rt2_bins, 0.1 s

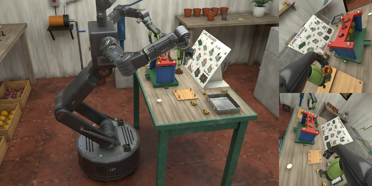R 395 -441 1059, -2 0 -100, 61 80 -1, 44, tips 15 17 124, 24 77 125, 6 76 125, -10 40 66, -21 39 60. L 409 148 980, -1 0 -100, -75 66 1, 28, tips 15 -25 124, 24 -68 125, 6 -69 125, -10 -42 56, -22 -41 51. Base. Camera -100 -1620 1615, 19 84 -50, 98 -22 0

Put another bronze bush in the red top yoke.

0 128 128 128 128 128 128 136 128 128 128 128 128 128 128 128 128 128 128 128 128 128 128 128 110 134 128 128 128 219 128 128 128 128 128 128 128 128 128 128 128 128 128 128 128 128 128 128
